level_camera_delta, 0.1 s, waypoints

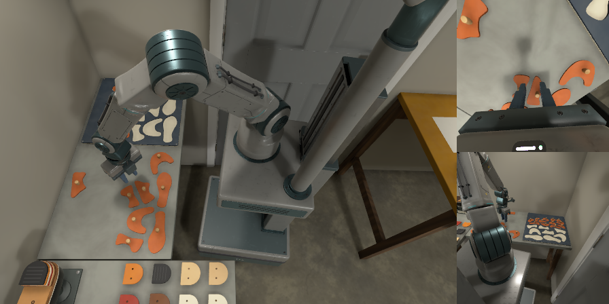R -270 819 417, 0 100 0, 62 0 78, 28. Base. Camera 1687, 7 84 54, 100 -8 0

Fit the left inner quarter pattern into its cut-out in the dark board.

R507500424500481500500 B500500500
